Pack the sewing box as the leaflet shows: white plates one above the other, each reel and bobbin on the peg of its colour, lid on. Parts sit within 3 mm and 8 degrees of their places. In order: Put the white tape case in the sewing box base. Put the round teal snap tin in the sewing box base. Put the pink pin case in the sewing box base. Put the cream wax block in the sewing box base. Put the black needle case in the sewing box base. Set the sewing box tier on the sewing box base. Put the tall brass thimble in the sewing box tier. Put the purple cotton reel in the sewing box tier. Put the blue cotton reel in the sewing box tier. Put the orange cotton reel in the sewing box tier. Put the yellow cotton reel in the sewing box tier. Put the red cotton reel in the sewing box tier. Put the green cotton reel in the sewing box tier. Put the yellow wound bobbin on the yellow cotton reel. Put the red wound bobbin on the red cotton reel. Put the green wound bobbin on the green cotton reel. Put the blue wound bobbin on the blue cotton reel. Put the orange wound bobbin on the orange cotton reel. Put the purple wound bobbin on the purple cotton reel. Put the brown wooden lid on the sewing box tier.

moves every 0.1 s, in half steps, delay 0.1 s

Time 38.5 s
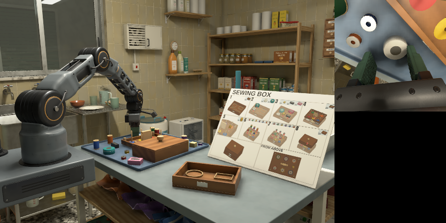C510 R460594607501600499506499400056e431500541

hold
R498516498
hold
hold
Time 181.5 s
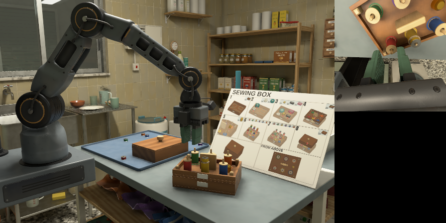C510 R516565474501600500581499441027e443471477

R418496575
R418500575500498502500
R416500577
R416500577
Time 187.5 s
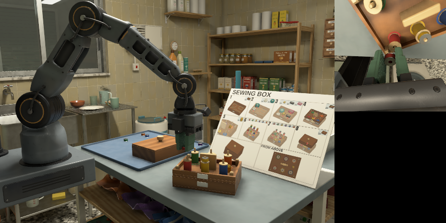C510 R517572467500600500581500441020e448474473

hold
hold
R500504502
R500508502
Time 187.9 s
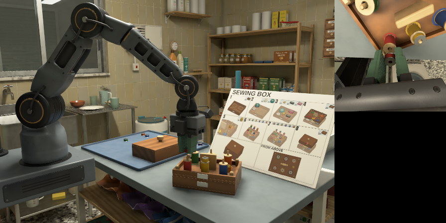C510 R517572466501600500581500441020e448474473

R498510500
R498512500
R500512500
R500512500
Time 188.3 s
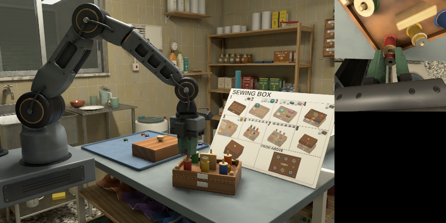C510 R517574467501600500581500441020e449475473

R500512500
R500514500
R500514500
R500510500
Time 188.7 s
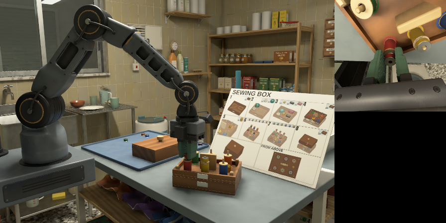C510 R517577467501600500581500441020e450476473

R500506500
R500502500
hold
hold
R500500500500500500510
R500500500500500500507
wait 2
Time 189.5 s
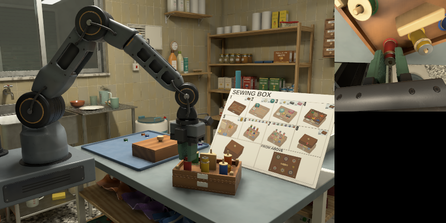C510 R517578467501600500581500441020e451476473

hold
hold
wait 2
R500478502
R495456507
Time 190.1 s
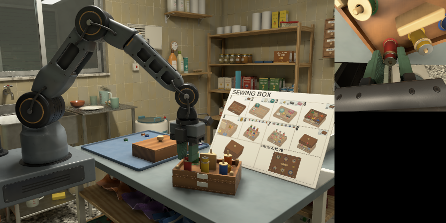C510 R517578467500600500581500441027e450475473

R482444532
R468448562500500500510
R458462583
R452478590
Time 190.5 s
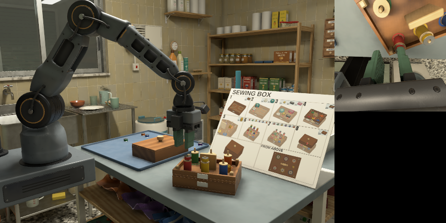C510 R513567476501600500581499441028e440469478

R449490595
R449494597
R450498599500498500500
R450500599
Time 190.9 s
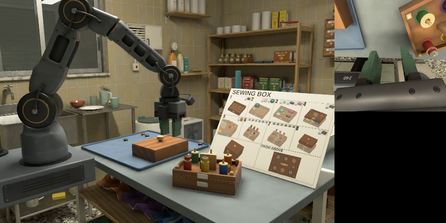C510 R502564496501600500581499441037e432465484

R451500596
R451500594
R451502596
R452500598
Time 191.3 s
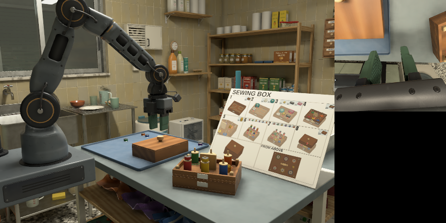C510 R491565517501600500581499442037e428464490

R450500599
R450500599
R451502596502498502500
R452502598
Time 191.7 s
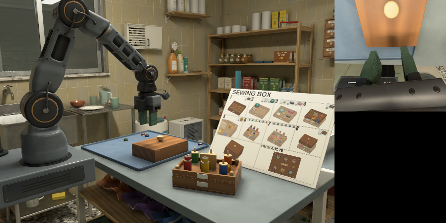C510 R480564537501600500581499442037e425465497

R450500599
R450500599500500500500
R450502599
R452502600
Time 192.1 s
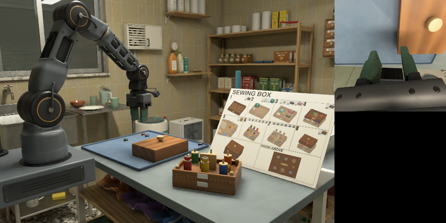C510 R469564558501600500582499442037e424467506

R452506598
R451514596500498502500
R453526594
R456540589
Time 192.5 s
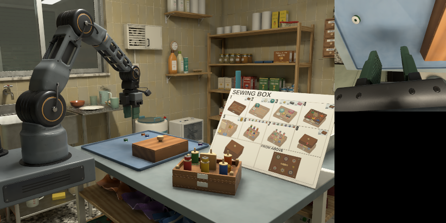C510 R458566579500600499582500443037e423473518

R461558578502500500500
R470574562
R483572536
R494562518502498500500
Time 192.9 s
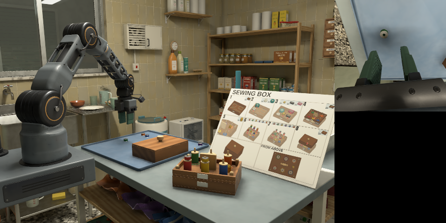C510 R451579594500600499582499443037e424483530

R499536504
hold
R500500500
hold
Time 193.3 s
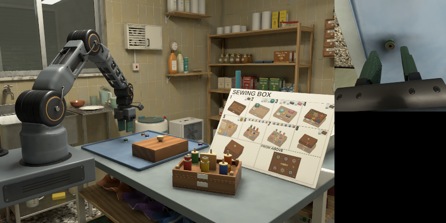C510 R450586595500600500583500444037e424485532

R500504500
R500514498
R500526498
R500540498
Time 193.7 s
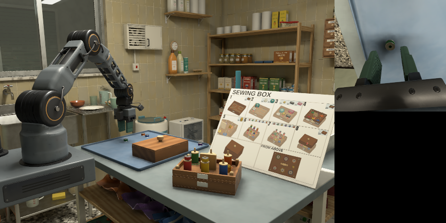C510 R450587595500600500583500444037e425486533

R500548500
R500540500
R500530500
R500516498
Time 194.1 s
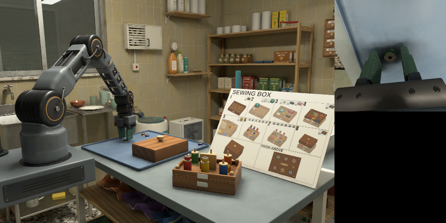C510 R450596595500600500583500444037e426490536

hold
hold
R500498500500500500479
hold
hold
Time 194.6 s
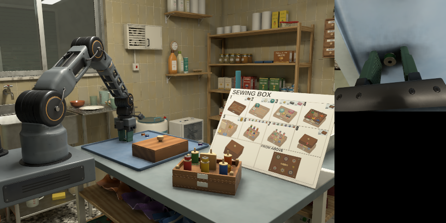C510 R450598595500600500583500444037e426491536

R500500500
hold
hold
hold
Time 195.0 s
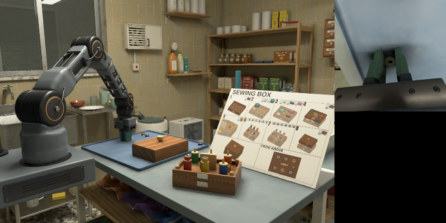C510 R450598595500600500583500444020e426491536

hold
R500478500
R502452498
R508426488
R515412476
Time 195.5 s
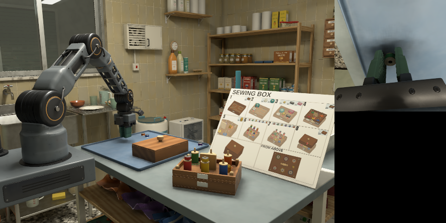C510 R451588594501600500583500444020e425485532

R528412459
R540424440498502500500
R550444428
R554462419
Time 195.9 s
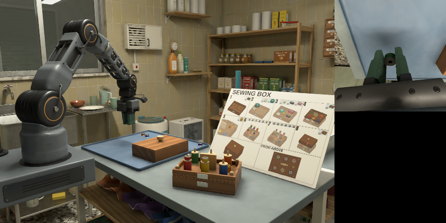C510 R458572582500600500582500443020e425475520

R559478412
R560488409500502500500
R562494409
R561498411
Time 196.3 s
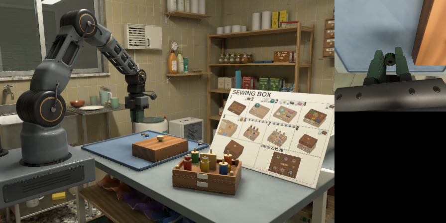C510 R471569563500600501582500443020e428470509

R561502411
R562502409
R561500411
R562500409
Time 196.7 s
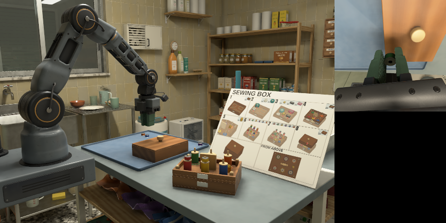C510 R484569544500600501582500443020e431468501

R561502411
R563502411498502500500
R561500411
R562500409
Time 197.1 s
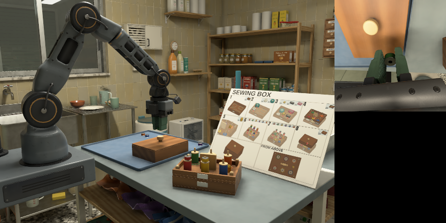C510 R497569525500600500581500442020e436469495

R562500409
R563502411500502498500
R563502411
R561500411
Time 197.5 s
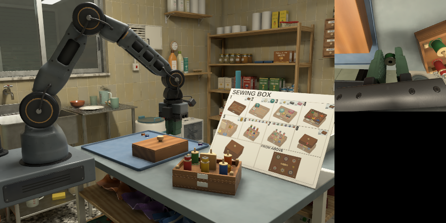C510 R511569505500600500581500441020e443471488

R561500411
R558504416
R547514433
R533520454
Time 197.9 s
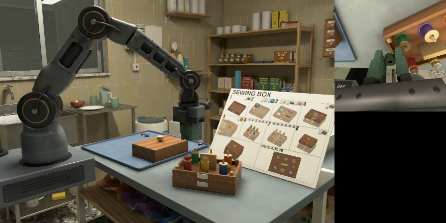C510 R522570488500600500581500441020e450475482

R516516478
hold
R500500500500502500500
hold
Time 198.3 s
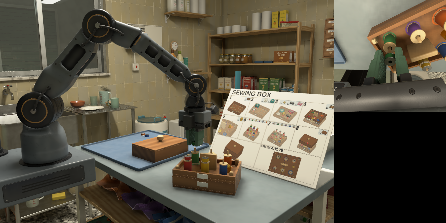C510 R524572485501600500581499441020e452477481

hold
R500502500
R500506502
R500510502
R500512500500498500500
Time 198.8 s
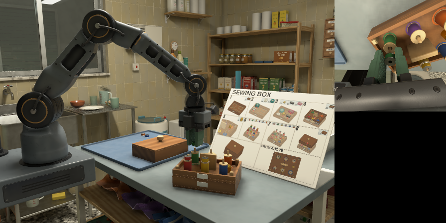C510 R525573485501600500580500441020e453477481

R498512500
R500512500
R500512500
R500514500
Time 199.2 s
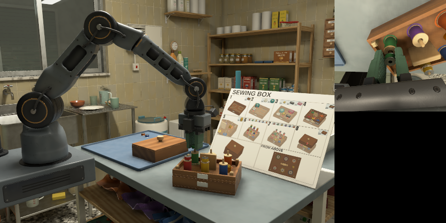C510 R524575485501600500581500441020e454478481

R500512500
R500510500
R500506500
hold
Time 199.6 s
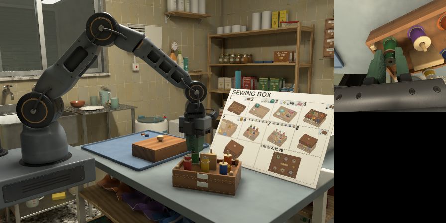C510 R524578485501600500581500441020e455479481

hold
R500500500500500500510
R500500500500500500507
hold
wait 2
